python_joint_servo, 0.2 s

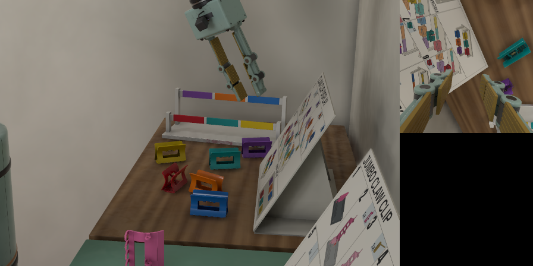R joints 42 33 119 -64 21 50, 516 -581 1006, 1 -43 -90, 53 76 -36, 52. Torso joints 160. Camera -1140 -656 1386, 95 11 -29, 12 -99 1
arm.servo_j([0.732, 0.578, 2.083, -1.120, 0.360, 0.869])
arm.gripper.move(0.052)
torso.move(0.160)

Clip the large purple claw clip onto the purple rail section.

arm.servo_j([0.715, 0.641, 2.037, -1.091, 0.307, 1.171])
